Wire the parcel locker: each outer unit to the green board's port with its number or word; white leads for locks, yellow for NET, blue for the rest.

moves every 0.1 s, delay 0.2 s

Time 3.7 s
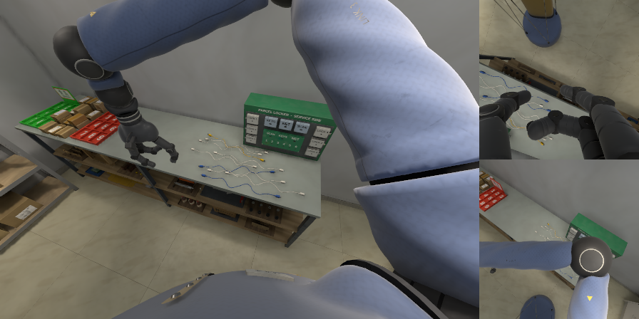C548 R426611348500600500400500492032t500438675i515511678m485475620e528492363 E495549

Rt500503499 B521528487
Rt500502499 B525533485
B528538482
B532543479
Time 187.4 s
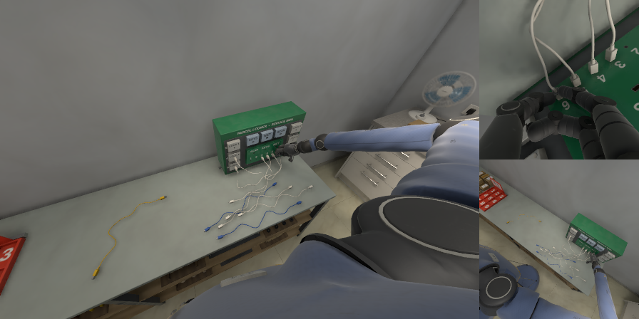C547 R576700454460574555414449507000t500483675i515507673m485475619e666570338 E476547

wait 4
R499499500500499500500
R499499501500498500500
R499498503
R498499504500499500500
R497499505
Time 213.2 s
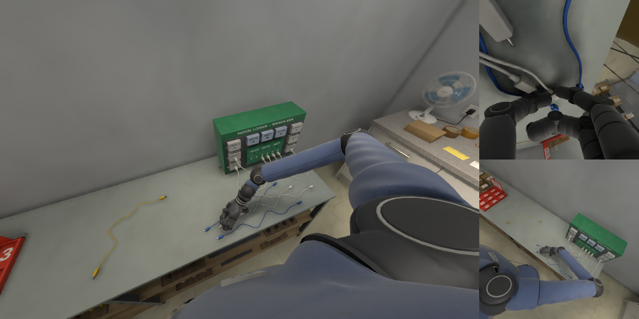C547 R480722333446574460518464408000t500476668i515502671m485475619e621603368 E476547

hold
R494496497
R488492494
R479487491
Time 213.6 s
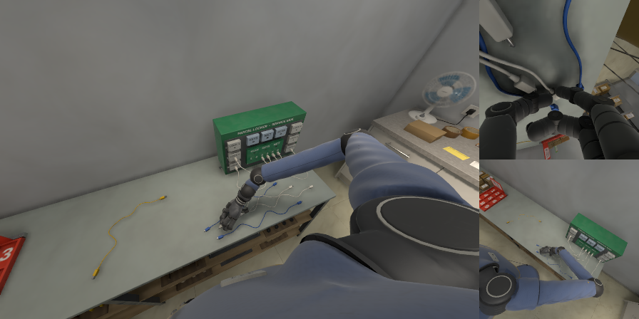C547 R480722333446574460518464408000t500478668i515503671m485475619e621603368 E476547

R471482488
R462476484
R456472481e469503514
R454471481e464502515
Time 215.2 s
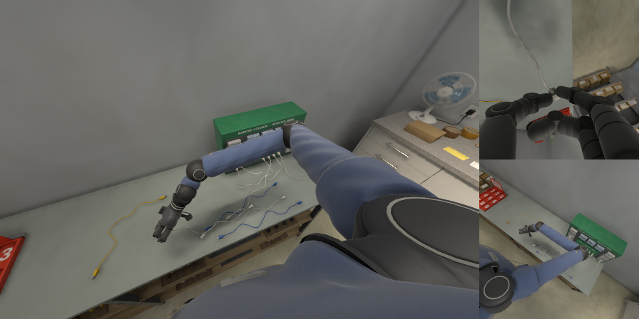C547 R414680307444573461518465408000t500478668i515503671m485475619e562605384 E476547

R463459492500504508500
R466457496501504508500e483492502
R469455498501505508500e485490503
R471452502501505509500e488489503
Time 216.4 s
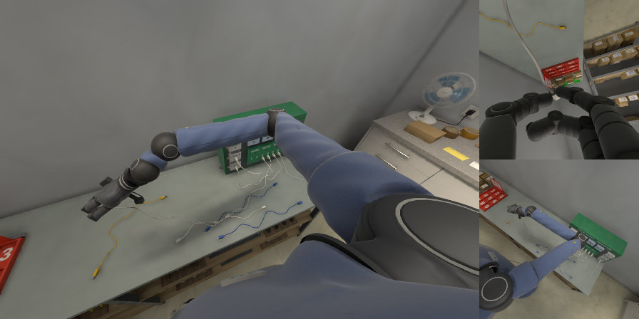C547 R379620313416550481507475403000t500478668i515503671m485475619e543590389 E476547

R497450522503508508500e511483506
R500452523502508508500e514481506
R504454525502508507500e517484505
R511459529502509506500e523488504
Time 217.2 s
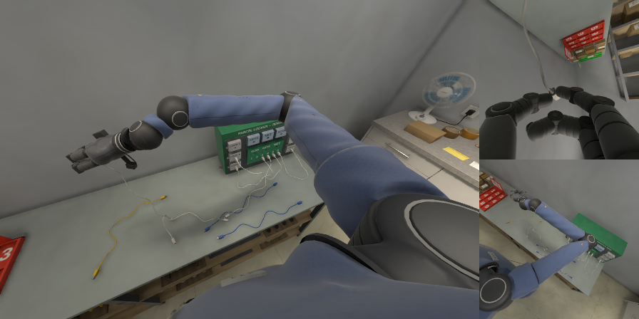C547 R385584337406534506487481403000t500478668i515503671m485475619e556576393 E476547

R539515526499510499500
R540523522498510498500e547510492
R540528519497510498500e547510490
R539531517497510497500e544512489
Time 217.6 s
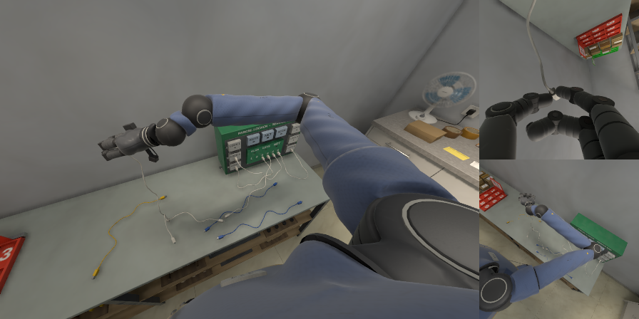C547 R399588349407534517475480405000t500478668i515503671m485475619e570578392 E476547

R538534515497510496500e541515488
R538534515496510496500e541512487
R539534514496510496500
R539533515497510496500
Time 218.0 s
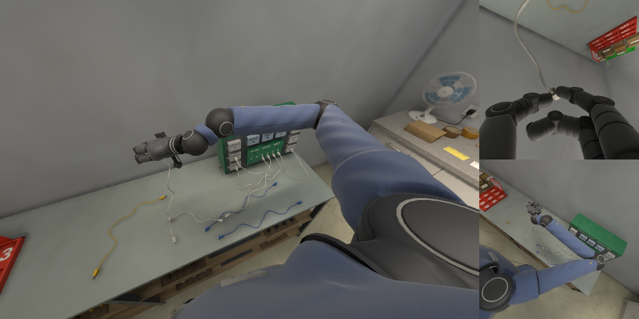C547 R418604358413539529459476412000t500478668i515503671m485475619e591584387 E476547

R539533514497510496500
R540532514496510495500e538503484
R540531514496511495500e536499485
R540531514497511495500e535500484
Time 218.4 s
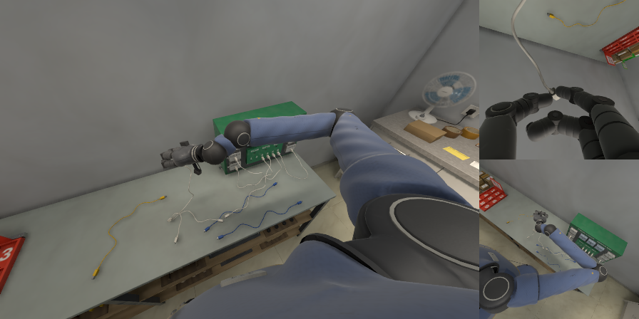C547 R434616364419545538448474419000t500478668i515503671m485475619e603588382 E476547

R541531514498511495500
R542529515498511495500
R543528515497512495500
R543528514497512495500
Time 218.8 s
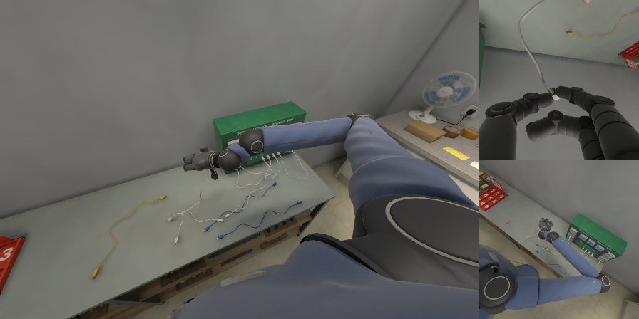C547 R454632372430552549432475431000t500478668i515503671m485475619e621590373 E476547

R543527514498512495500e530495483
R544527514499512494500e529494483
R544525514499512494500e528495483
R544524514499511494500e527494482
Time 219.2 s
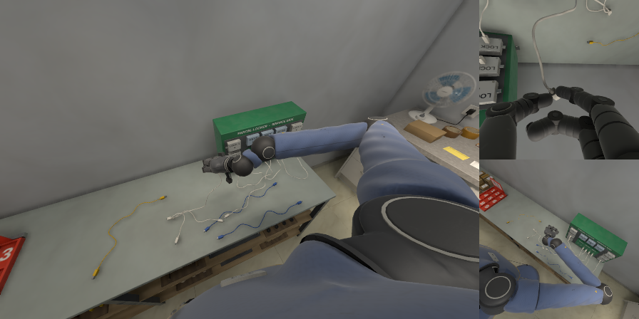C547 R473644379443559558420478444000t500478668i515503671m485475619e632589366 E476547

R545524514499512494500e525495484
R545523515499512494500e523494485
R545523514499512494500e522494485
R545523514500512494500e520493485
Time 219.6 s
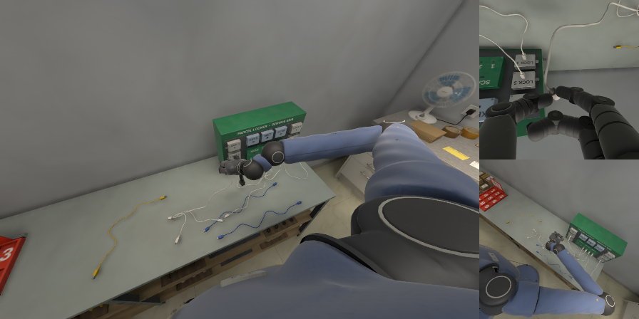C547 R490654385457563564411483457000t500478668i515503671m485475619e640587361 E476547

R546523514500512494500e519494485
R546523515500513494500e516496488
R545523515500513494500e513497490
R543524516501512493500e509499491
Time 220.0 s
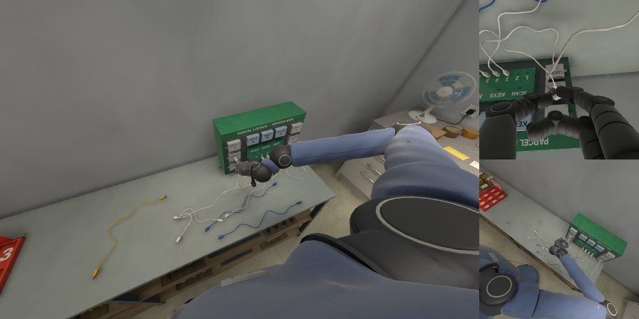C547 R513665393475566571404491475000t500478668i515503671m485475619e649585354 E476547

R543526518501512493500e507501492
R541528520501512494500e504503493
R537529522501512495500e502504495
R530530525501510495500e499502500
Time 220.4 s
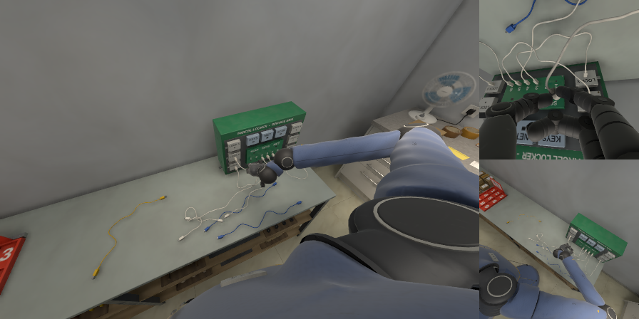C547 R529675400492567574401499490000t500478668i515503671m485475619e652585351 E476547

R521529526500507496500e496500504
R510518517500504498500
R503505505
hold
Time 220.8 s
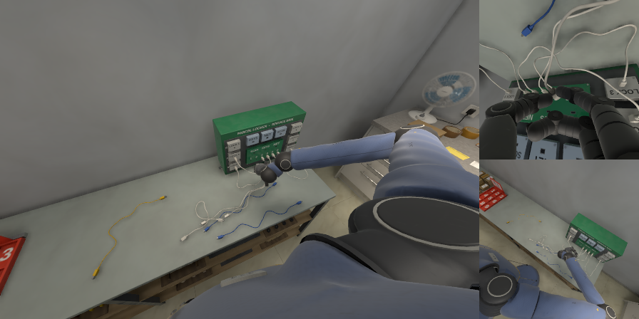C547 R541688411505567574400505502000t500478668i515503671m485475619e651586351 E476547

hold
hold
hold
R496511516
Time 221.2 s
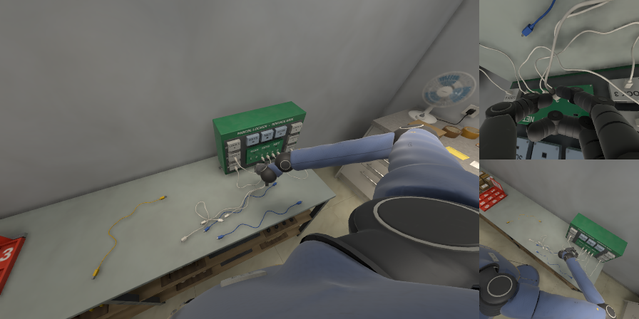C547 R542689411505567574400505503000t500478668i515503671m485475619e651586352 E476547

R494523532500501499500
R491524537
R488517531500500500500
R489509523e487502511
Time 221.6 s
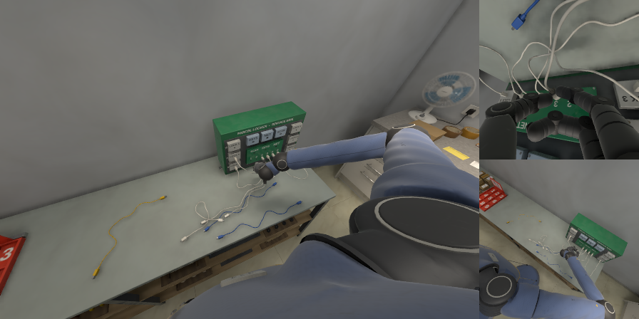C547 R541695420507567574400506504000t500478668i515503671m485475619e647588354 E476547

R493503514
R496500506
hold
R499498499
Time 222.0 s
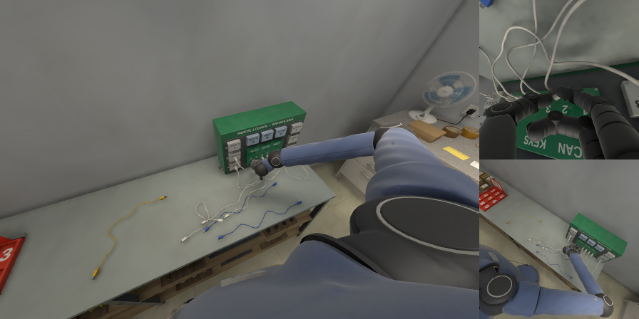C547 R537700429507567574400505504000t500478668i515503671m485475619e641590358 E476547

hold
hold
R498499501501499500500
R496499504501498500500
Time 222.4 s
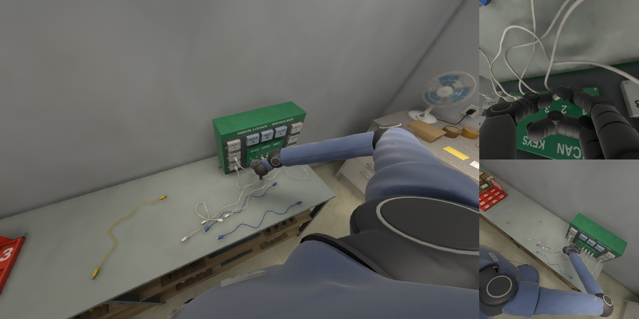C547 R537700429506567574400505504000t500478668i515503671m485475619e641591359 E476547

R495499507501497500500
R494499508501496501500
R494499507
R496499506
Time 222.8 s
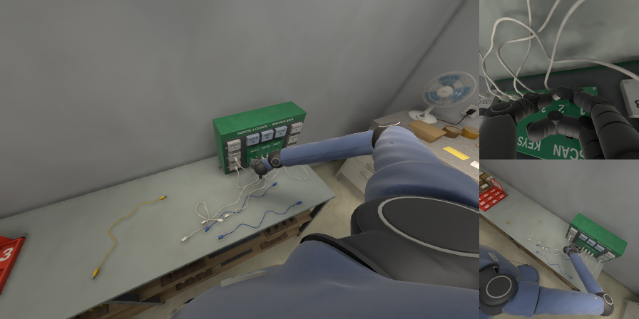C547 R535700432503566575400505500000t500478668i515503671m485475619e640589360 E476547

R496498505
R497498504
R498498503
R499499502
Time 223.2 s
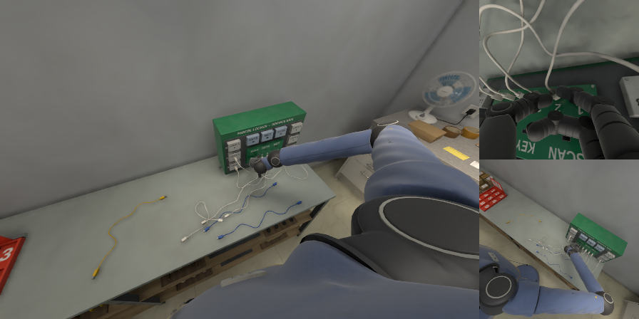C547 R534700435502566575400504499000t500478668i515503671m485475619e639589361 E476547

hold
hold
hold
hold
Rt500503501
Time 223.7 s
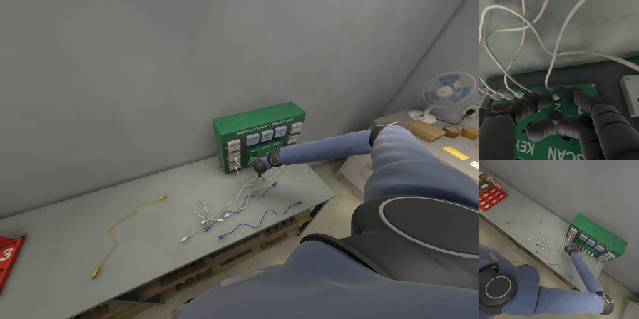C547 R534701435502566575400504499000t500478668i515503671m485475619e639589361 E476547

Rt500519498
hold
hold
hold
hold
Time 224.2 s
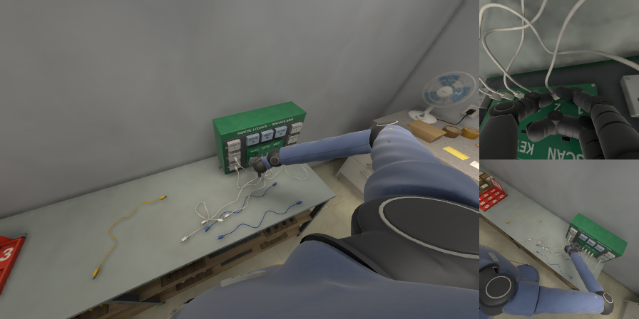C547 R534701436502566575400504499000t500478672i515503672m485475619e639589361 E476547

hold
hold
hold
hold
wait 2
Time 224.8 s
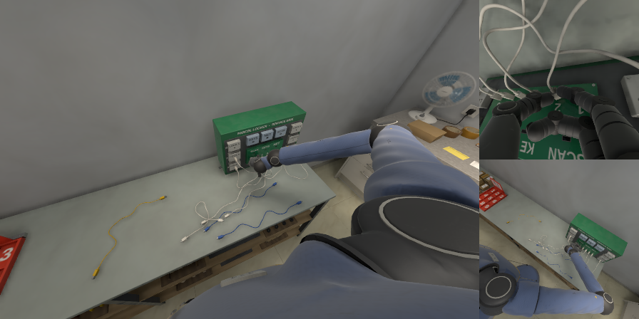C547 R534701436502566575400505499000t500480673i515504672m485475619e639589361 E476547

hold
hold
hold
hold
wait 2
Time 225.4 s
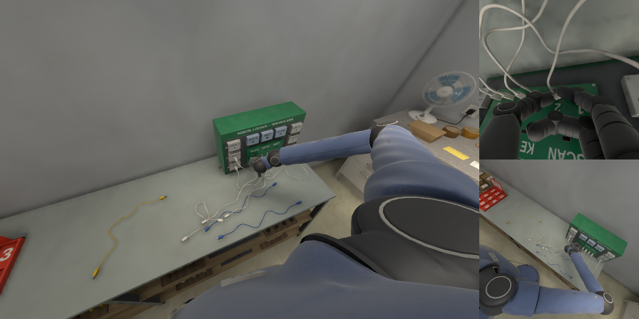C547 R534701436502566575400505499000t500480673i515504672m485475619e639589361 E476547

hold
hold
hold
hold
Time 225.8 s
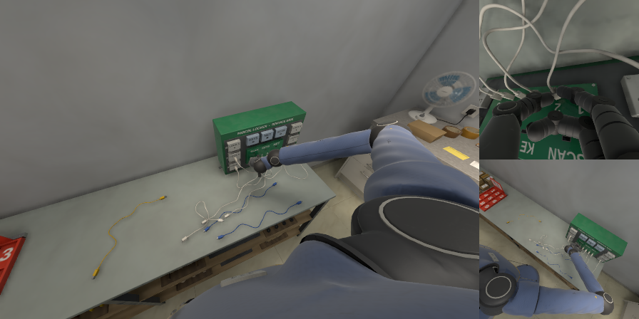C547 R534701436502566575400504499000t500480673i515504672m485475619e639589361 E476547

hold
hold
hold
hold
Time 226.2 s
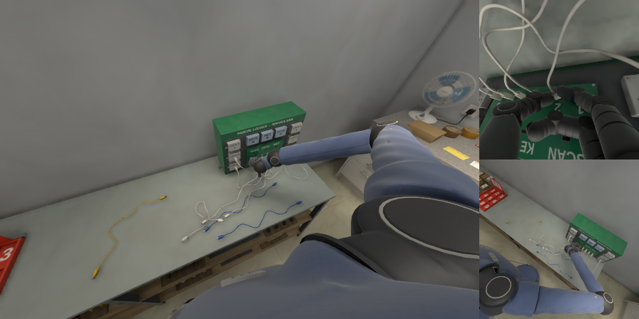C547 R534701436502566575400504499000t500480673i515504672m485475619e639589361 E476547

hold
hold
hold
hold
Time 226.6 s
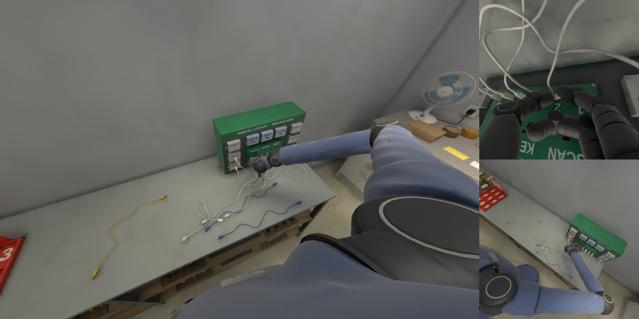C547 R534701435502566575400504499000t500480673i515504672m485475619e639589361 E476547

R499498501498498499500
R499498502497498498500
R499498503497498499500
R498499504
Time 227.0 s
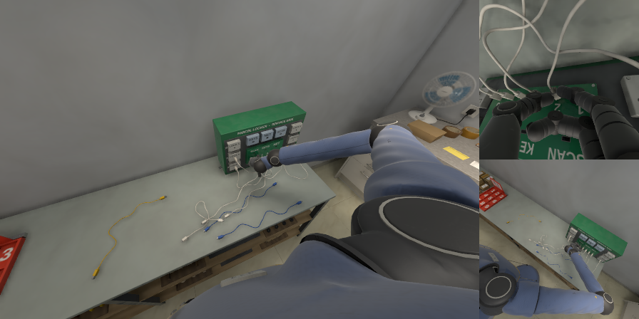C547 R534700436502566575400505498000t500479673i515504672m485475619e639589361 E476547

R498499504
R497499504
R497500505
R497500505
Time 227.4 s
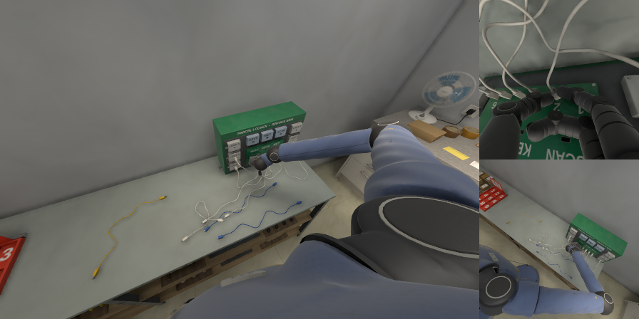C547 R533700437501568573400506496000t500479673i515504672m485475619e639589361 E476547

hold
hold
R499499501
R500498498
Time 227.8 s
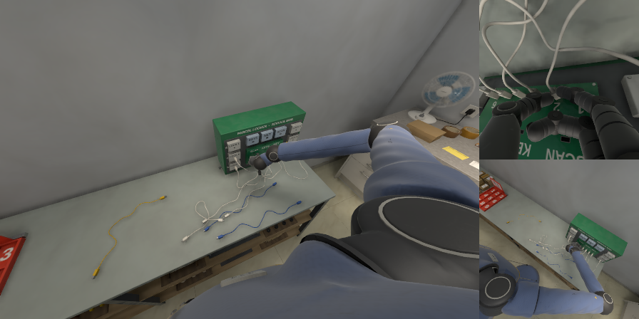C546 R533700438502568573400506496000t500479673i515504671m485475619e638590362 E476547

R500498498
hold
hold
Rt500481501i500513507
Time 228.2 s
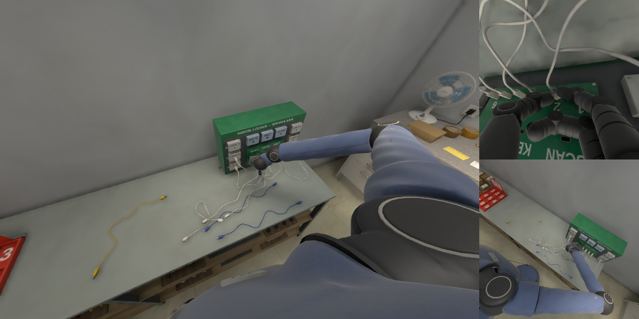C547 R534700437501568573400506496000t500479673i515504672m485475619e639589361 E476547

Rt500487498i500515507
Rt500487498i500519508
Rt500494497i500509504
Rt500502498i500498501
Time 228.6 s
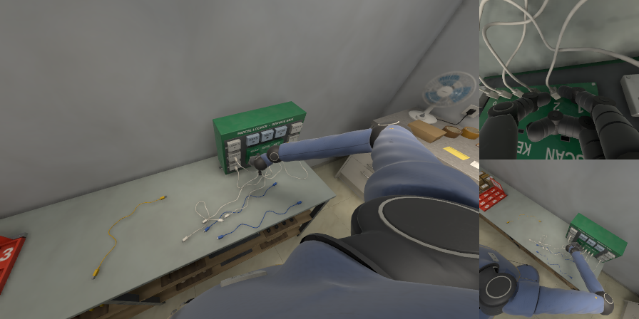C547 R534700437501568573400506496001t500469673i515511676m485475619e639589361 E476547

Rt500505499i500491499
Rt500506500i500490498
Rt500504500i500493498
hold
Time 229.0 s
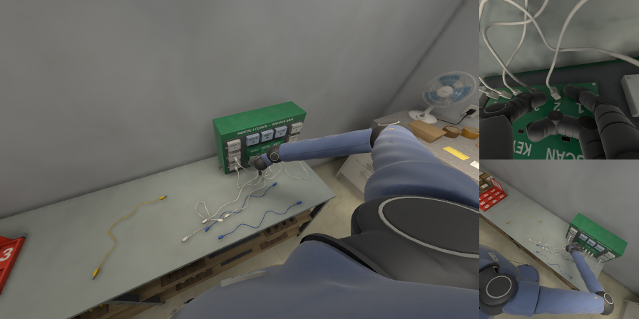C547 R534700437501568573400506496003t500468670i515514679m485475619e639589361 E476547

hold
R499494494
R500489488
R501481480
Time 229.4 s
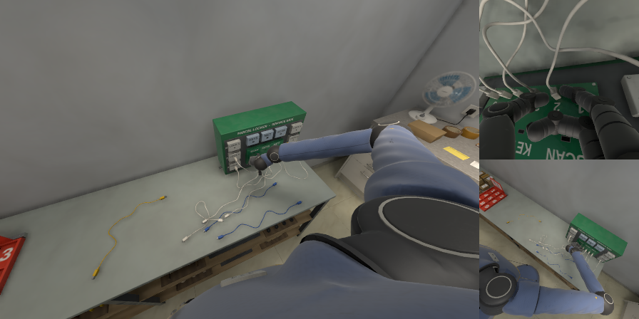C547 R534700436501568573400506496000t500471670i515510678m485475619e640589360 E476547

R502474474e511490494
R504469467499497500500
R506465465498494500500
R508466463497490500500
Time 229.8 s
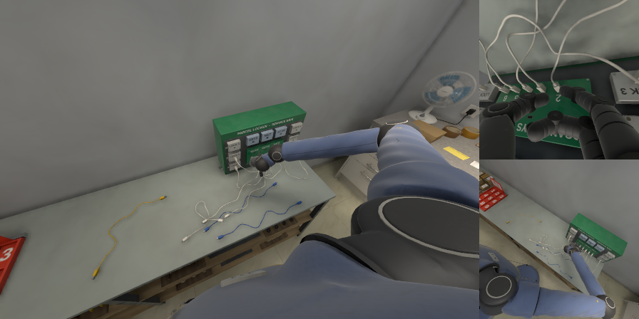C547 R534692428501568573400506496000t500471670i515510678m485475619e643587358 E476547

R508469463496486500500
R507476461495483501500
R503483459495482502500
R499492457495481501500
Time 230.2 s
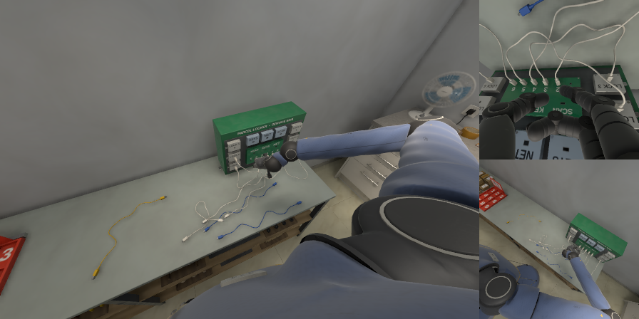C547 R538678410487572568403504476000t500471670i515509678m485475619e659575347 E476547

R495500456495481501500
R492507457495481502500
R489511458495481502500
R485513460494481502500
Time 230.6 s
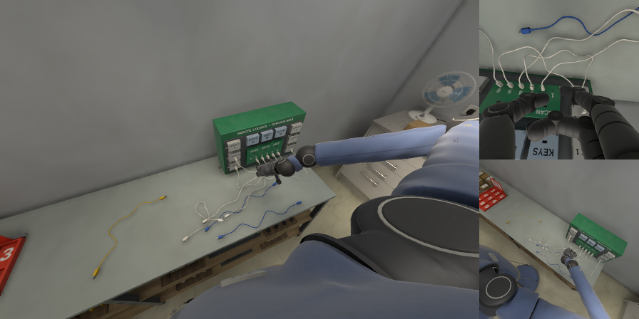C547 R536678392469577556413500451000t500471670i515509677m485475619e668569336 E476547

R482515461494481502500
R477515463495480502500
R473515465495480501500e493504510
R469513469494481501500e489508515
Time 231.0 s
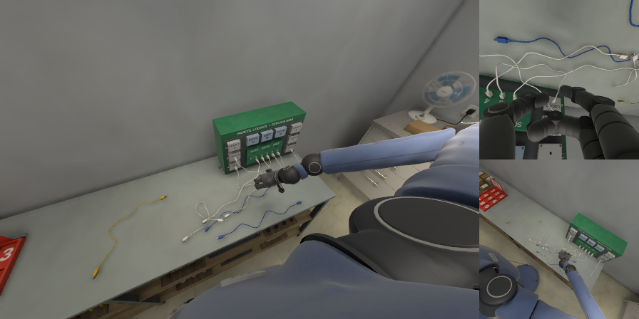C546 R528684376454579540429494430000t500471670i515509677m485475619e670570334 E476547

R466512472494481501500e485512518
R464511474494481502500
R462510477495481502500
R460508479495481501500
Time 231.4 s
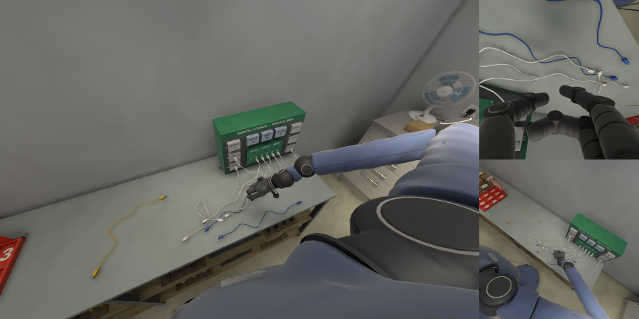C547 R514690364444581519451487414000t500471670i515509677m485475619e663575342 E476547

R459508481494482501500
R457508482494482501500e464516531
R457508484495481501500e461515532
R456507485495481501500e456516532
